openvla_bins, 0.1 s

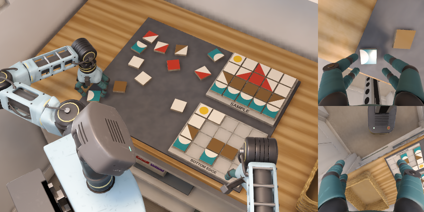R 229 223 1252, 4 55 83, -50 -71 50, 112, tips 19 -66 131, 19 66 131, -19 66 131, -19 -66 131. L -238 -58 1792, 4 56 83, 100 5 -8, 55, tips 18 35 130, 19 -36 131, -19 -35 131, -19 35 131. Base. Camera 1509, -4 -55 -83

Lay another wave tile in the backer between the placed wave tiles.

128 128 128 128 128 128 255 128 128 128 128 128 128 128 128 128 128 128 128 128 130 130 128 128 128 125 128 128 128 128 128 128 128 128 128 128 128 128 128 128 128
